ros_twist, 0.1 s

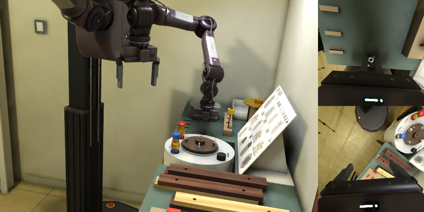R 324 -280 1158, 0 -1 -100, 58 82 -1, 110. L 421 213 836, 0 0 -100, 97 25 0, 15. Base. Camera 833 -1193 1430, -40 86 -31, 90 44 6

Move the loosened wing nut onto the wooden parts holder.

right_twist: {linear: {x: 0.000, y: 0.000, z: 0.000}, angular: {x: 0.00, y: 0.00, z: 0.00}}
right_gripper: {position: 0.110}
left_twist: {linear: {x: -0.001, y: -0.002, z: -0.006}, angular: {x: 0.00, y: 0.00, z: 0.00}}
left_gripper: {position: 0.000}
cmd_vel: {linear: {x: 0.000, y: 0.000}, angular: {z: 0.00}}
